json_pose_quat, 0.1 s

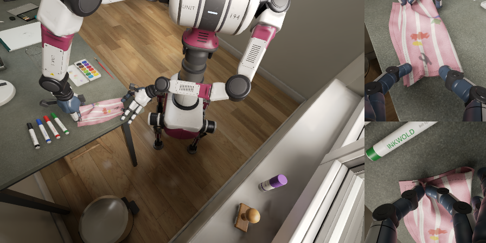R 420 -508 22, -1 -1 -100, -90 -44 1, 0, tips 0 -10 146, 23 78 145, 0 7 148, -23 78 145. L 320 -330 30, 19 -81 -56, -97 -24 2, 38, tips 0 29 145, 23 -102 130, 0 -27 147, -23 -101 130. Camera 838 -104 718, -56 9 -83, -7 99 15
{"right": {"position": [0.420, -0.508, 0.022], "rotation": [0.006, 0.847, -0.531, -0.003], "gripper": 0.000, "thumb": [0.000, -0.010, 0.146], "index": [0.023, 0.078, 0.145], "middle": [0.000, 0.007, 0.148], "ring": [-0.023, 0.078, 0.145]}, "left": {"position": [0.320, -0.330, 0.030], "rotation": [0.296, 0.697, -0.540, 0.367], "gripper": 0.038, "thumb": [0.000, 0.029, 0.145], "index": [0.023, -0.102, 0.130], "middle": [0.000, -0.027, 0.147], "ring": [-0.023, -0.101, 0.130]}}

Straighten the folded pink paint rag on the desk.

{"right": {"position": [0.422, -0.508, 0.021], "thumb": [0.000, -0.007, 0.142], "index": [0.023, 0.092, 0.137], "middle": [0.000, 0.000, 0.142], "ring": [-0.023, 0.092, 0.137]}, "left": {"thumb": [0.000, 0.028, 0.144], "middle": [0.000, -0.027, 0.146], "ring": [-0.023, -0.103, 0.129]}}
